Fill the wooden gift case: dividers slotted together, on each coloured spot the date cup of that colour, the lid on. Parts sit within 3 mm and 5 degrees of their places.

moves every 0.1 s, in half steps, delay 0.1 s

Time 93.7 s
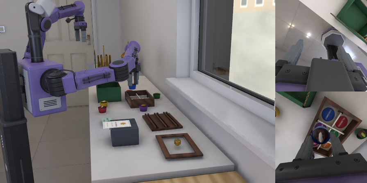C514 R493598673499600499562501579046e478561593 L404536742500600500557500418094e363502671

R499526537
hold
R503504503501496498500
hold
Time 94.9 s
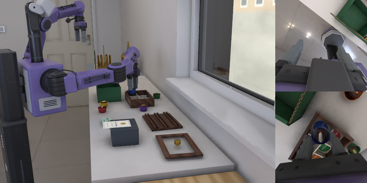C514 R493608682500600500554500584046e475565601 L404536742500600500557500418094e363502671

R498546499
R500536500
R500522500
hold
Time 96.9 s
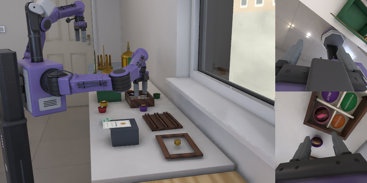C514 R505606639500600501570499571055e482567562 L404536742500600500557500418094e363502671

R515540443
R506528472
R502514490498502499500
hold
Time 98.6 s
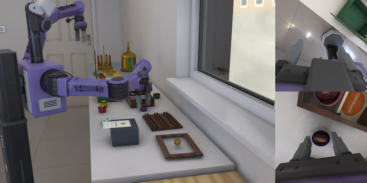C514 R508620630500600500574500567055e480573551 L404536742500600500557500418094e363503671

R500500500500502500497
R500500500500502500496
hold
R500500500500500500497
hold
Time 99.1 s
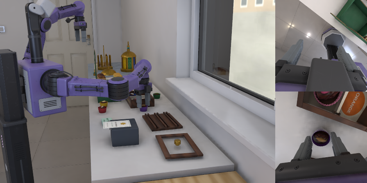C514 R508620630500600500574500567051e480573551 L404536742500600500557500418094e363503671

R500500500500500500497
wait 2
R500488500
R498468499
R498438504
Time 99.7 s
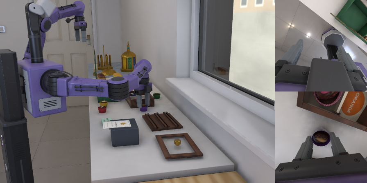C514 R508619630500600500574500567047e480573551 L404536742500600500557500418094e363503671

R495408511
R492402523500492500500
R487418534500478500500e507464538
R484446541500464500500
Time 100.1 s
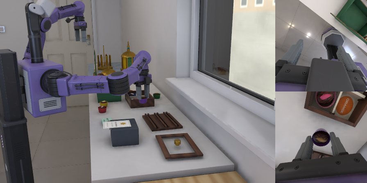C514 R507606632500600500573500568047e481568553 L404536741500600500557500418094e363503671

R482470549500454500500
R480486555500450500500
R477496560500448500500
R477500562500448500500
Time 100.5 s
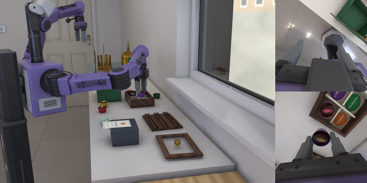C514 R505601639500600500555500584047e482564560 L404536741500600500557500418094e363503671

R476504564500448500500
R477506566500448500500
R477506566500448500500
R477506566500448500500
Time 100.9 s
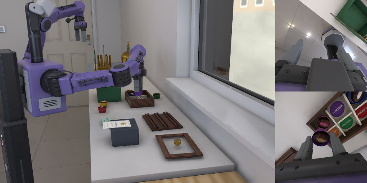C514 R501602649500600500529500596047e482562568 L404536742500600500557500418094e363503671

R475504565502448501500
R475504565502448501500
R475504565502448501500
R477504560500454500500
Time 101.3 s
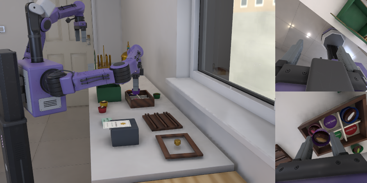C514 R497602660499600500501500600047e482561577 L404536742500600500557500418094e363503671

R482504549500462500500e492502547
R489502534501472498500
R494502519
hold
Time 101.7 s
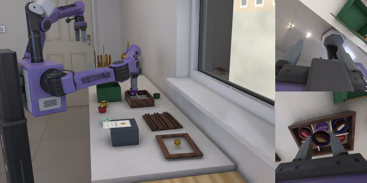C514 R495603667500600499482500598047e480560585 L404536742500600500557500418094e363502671

hold
hold
hold
R500514500
R500530500
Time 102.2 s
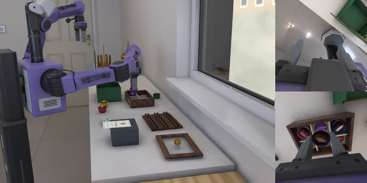C514 R494603668500600500479500598047e480561586 L404536742500600500557500418094e363502671

R500544500
R500550500
R498552499
R500550500
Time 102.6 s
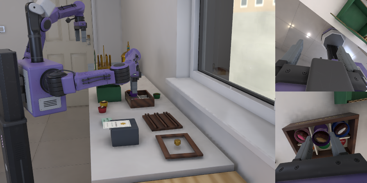C514 R494610668500600500479500598047e481564586 L404536742500600500557500418094e363502671

R500542500
R500530500
hold
R500506500500500500503
